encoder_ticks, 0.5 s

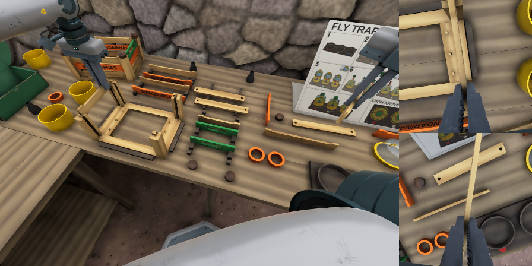R joints 122 99 -93 129 -75 115 -82, 313 -530 229, 0 0 -100, -91 -42 0, 7. L joints 99 23 -99 73 -81 87 14, 723 148 143, 0 0 -100, 57 82 0, 7. Torso joints 685. Base. Head -18 54. Camera 124 -25 560, 55 -18 -81, -32 -95 0
3438,3179,987,3518,1192,3357,1119,7,3169,2315,924,2879,1123,3039,2211,7,685,0,0,2048,1838,2666

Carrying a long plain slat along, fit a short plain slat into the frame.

3439,3179,988,3518,1192,3357,1119,0,3154,2315,908,2882,1118,3012,2211,0,685,0,0,2048,1838,2666
